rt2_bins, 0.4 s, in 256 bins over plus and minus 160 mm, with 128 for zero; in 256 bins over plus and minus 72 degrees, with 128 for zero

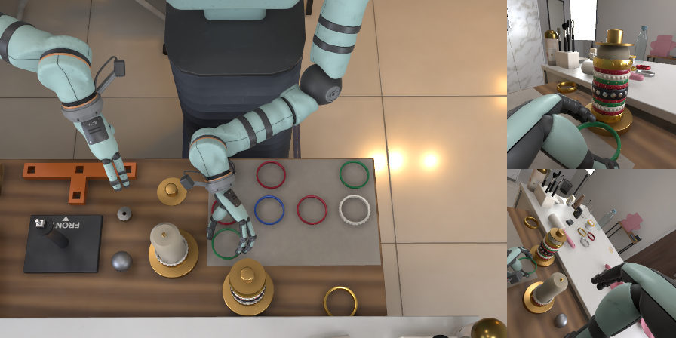R 445 -207 312, 0 0 -100, 94 34 0, 81, tips 13 -10 103, 18 89 104, 3 90 105. L 528 -23 50, 69 -29 -67, -44 -89 -7, 61, tips 13 -4 104, 17 -73 106, 4 -82 105. Base. Camera 848 33 1283, -37 0 -93, 1 100 0

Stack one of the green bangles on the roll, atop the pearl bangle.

0 128 128 128 128 128 128 0 128 128 128 128 128 128 128 128 128 129 119 183 128 128 103 63 129 129 128 128 126 128 128 127 128 128 128 128
